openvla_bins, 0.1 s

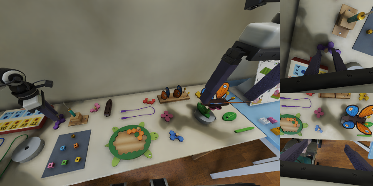R 249 11 262, 0 72 70, 100 -6 6, 128. L -473 127 518, 0 72 70, 63 54 -56, 36. Base. Camera 500, 0 -72 -70

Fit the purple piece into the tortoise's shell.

128 128 128 128 128 128 255 128 131 131 128 128 128 71 128 128 128
